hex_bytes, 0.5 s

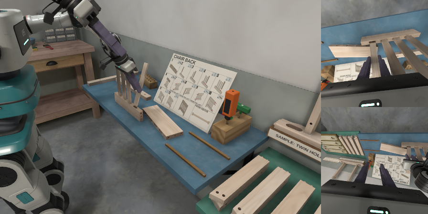R -131 162 663, 62 78 10, -38 19 91, 41. L -112 408 918, 34 91 26, -60 0 80, 27. Base. Camera 563, 0 49 87, 100 -1 0

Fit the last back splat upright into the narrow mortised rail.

800800800800800800AEB8537F68597F67EC7F4FF5800800800
